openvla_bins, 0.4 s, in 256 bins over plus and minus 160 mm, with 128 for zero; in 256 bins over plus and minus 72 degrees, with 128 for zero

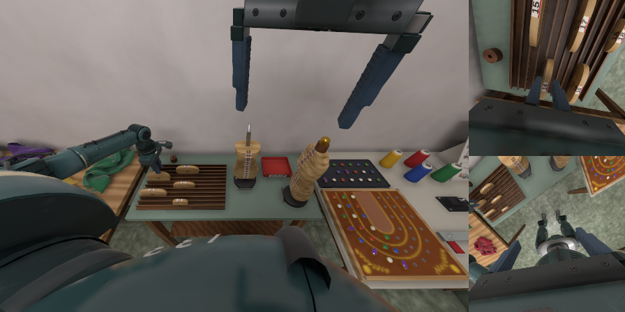R 67 -58 184, 0 69 72, 95 23 -22, 110. L -353 60 730, 0 69 72, 0 72 -69, 22. Base. Head 18 46. Camera 1433, 0 -69 -72

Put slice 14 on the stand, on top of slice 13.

128 128 128 128 128 128 255 128 129 129 128 128 128 48 128 128 128 128 128
